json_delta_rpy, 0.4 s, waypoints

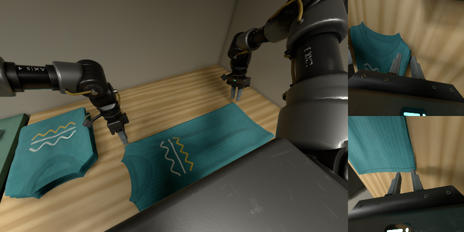R 446 -575 861, -33 0 -94, 94 3 -33, 26. L 441 55 860, -37 -1 -93, 93 2 -37, 25. Base. Head -25 51. Camera 120 -32 1332, 57 -27 -77, -42 -91 0

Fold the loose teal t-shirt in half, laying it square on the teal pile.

{"right": {"position": {"x": 1.9, "y": 0.0, "z": 13.2}, "rotation": {"roll": -0.2, "pitch": -3.6, "yaw": 0.0}}, "left": {"position": {"x": 2.1, "y": 0.1, "z": 13.6}, "rotation": {"roll": 0.2, "pitch": -4.4, "yaw": 0.0}}, "base": {"forward": -0.1, "left": 0.0, "turn_left": 0.0}}
